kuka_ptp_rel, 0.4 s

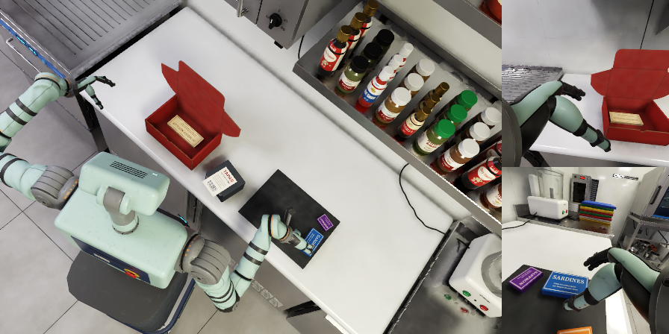R joints -9 18 14 122 10 -115 150, 314 -520 93, 51 -32 -80, -46 -89 5, 70, tips 13 -2 105, 17 80 106, 3 81 105. L joints -6 69 20 120 108 -66 63, 404 340 290, 12 -70 -70, -99 -17 0, 81, tips 13 10 103, 18 -89 104, 3 -90 105. Torso joints 354. Base. Camera -206 -268 1575, 42 3 -91, 40 -90 16

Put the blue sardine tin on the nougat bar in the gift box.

R: PTP_REL {A1 0.23, A2 -0.38, A3 1.05, A4 -1.62, A5 -0.72, A6 0.94, A7 0.00}
R: GRIP(69.7)
L: PTP_REL {A1 0.01, A2 -0.03, A3 -0.08, A4 0.02, A5 -0.09, A6 0.03, A7 0.01}
